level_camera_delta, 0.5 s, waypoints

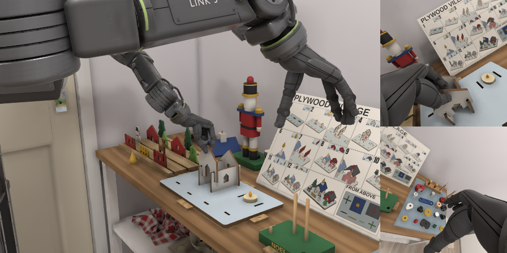R 176 163 602, 0 100 0, 98 0 21, 81, tips 13 -10 103, 18 89 104, 3 90 105, -11 90 102, -24 88 86. L 37 384 1125, 20 96 -19, -85 8 -52, 1, tips 12 -32 104, 19 -45 105, 5 -45 105, -9 -36 47, -18 -35 43. Base. Camera 1280, -1 27 96, 100 4 0

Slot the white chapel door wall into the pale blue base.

R500500500500500500500 L500518500500501501499t502475488i498513494m499512493r500501500l501501501 B500500500
